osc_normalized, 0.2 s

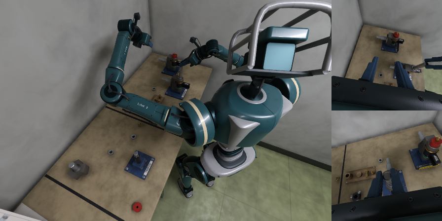R 488 24 252, 54 49 -69, 67 -74 0, 19. L 587 203 366, 46 -54 -71, -76 -64 -1, 40. Base. Camera -191 433 819, 55 -24 -80, -40 -92 0

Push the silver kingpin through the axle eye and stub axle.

[-0.001, 0.002, -0.003, 0.000, 0.000, 0.000, 1.00, 0.000, 0.000, 0.000, 0.000, 0.000, 0.000, 0.28, 0.000, 0.000, 0.000]
